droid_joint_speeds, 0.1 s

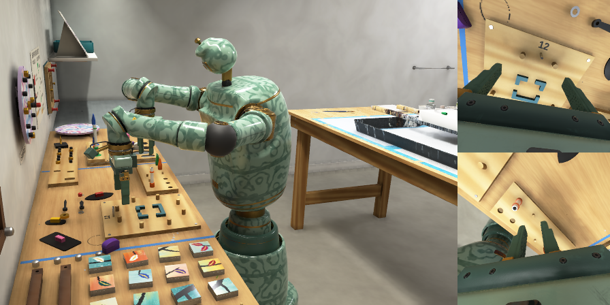R joints 114 7 -84 97 -120 119 -4, 438 36 137, 0 -1 -100, 81 -58 1, 26. L joints 109 48 -90 91 132 -115 81, 567 281 89, 0 0 -100, 0 -100 0, 110. Torso joints 216. Base. Camera 753 1453 557, -39 -88 -28, -92 40 3

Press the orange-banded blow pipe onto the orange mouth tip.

[-0.13, -0.30, -0.04, -0.18, -0.08, -0.13, 0.18, 0.76, 0.00, -0.01, 0.00, -0.01, 0.00, 0.00, 0.00, 0.00, 0.000, 0.000, 0.000, 0.00]
